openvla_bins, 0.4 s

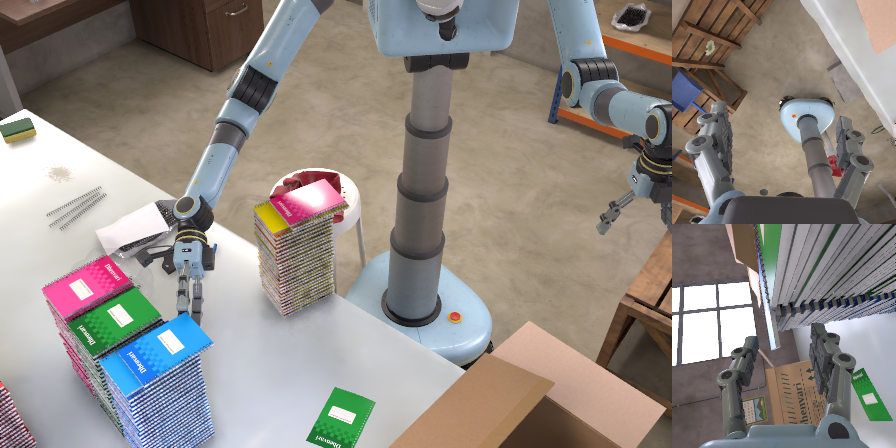R -280 170 1323, 5 83 -56, 0 56 83, 58. L 546 9 1297, 1 73 68, -99 8 -7, 104. Camera 2036, -1 -73 -68

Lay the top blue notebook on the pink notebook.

128 129 123 110 126 125 96 128 128 128 128 128 128 255
